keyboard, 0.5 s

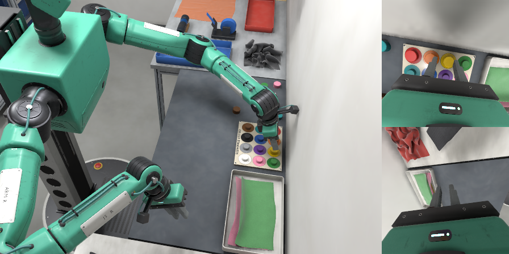R -34 940 493, 42 91 -7, -89 42 16, 20. L 312 1037 839, 34 94 -6, -18 0 -98, 41. Base. Camera 1092, 0 75 66, 100 0 0

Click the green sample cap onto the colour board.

L> d2 r15 w59
